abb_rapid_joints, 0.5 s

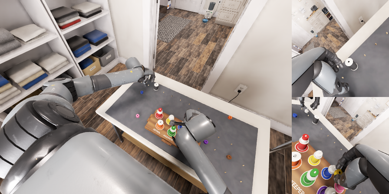R joints 13 19 -56 116 -7 -84 51, 445 23 152, -1 -1 -100, 98 22 -1, 13, tips 17 32 123, 25 62 125, 6 62 124, -14 43 56. L joints 21 59 -38 90 47 -41 22, 620 357 108, 1 0 -100, -98 17 -1, 40, tips 17 -19 124, 26 -75 125, 6 -75 125, -13 -40 67. Torso joints 777. Camera 112 41 724, 50 34 -80, 55 -83 0
T_ROB_R: MoveAbsJ [13.2,18.5,-56.3,116.2,-7.1,-83.7,50.9], vmax, fine, tool0;
T_ROB_R: g_MoveTo 13.0;
T_ROB_R: Set_thumb [16.8,32.4,123.1];
T_ROB_R: Set_index [24.8,61.8,124.5];
T_ROB_R: Set_middle [5.6,62.0,124.3];
T_ROB_R: Set_ring [-13.5,42.5,56.4];
T_ROB_L: MoveAbsJ [21.1,58.8,-37.8,90.1,47.3,-41.4,22.4], vmax, fine, tool0;
T_ROB_L: g_MoveTo 39.8;
T_ROB_L: Set_thumb [16.6,-18.6,123.9];
T_ROB_L: Set_index [26.1,-75.0,125.0];
T_ROB_L: Set_middle [5.6,-74.8,124.7];
T_ROB_L: Set_ring [-13.1,-40.2,66.5];
Set_torso [777.1];

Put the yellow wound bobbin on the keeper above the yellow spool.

T_ROB_R: MoveAbsJ [24.3,12.1,-58.9,103.2,3.6,-74.6,41.9], vmax, fine, tool0;
T_ROB_R: g_MoveTo 0.0;
T_ROB_R: Set_thumb [17.8,42.5,120.4];
T_ROB_R: Set_index [24.8,57.8,123.4];
T_ROB_R: Set_middle [5.6,57.4,122.6];
T_ROB_R: Set_ring [-13.4,42.6,56.1];
T_ROB_L: MoveAbsJ [34.0,49.9,-41.8,60.2,62.7,-35.2,1.2], vmax, fine, tool0;
T_ROB_L: g_MoveTo 40.0;
T_ROB_L: Set_thumb [16.6,-18.4,123.9];
T_ROB_L: Set_index [25.9,-75.1,124.9];
T_ROB_L: Set_ring [-13.1,-40.2,66.6];
Set_torso [775.9];
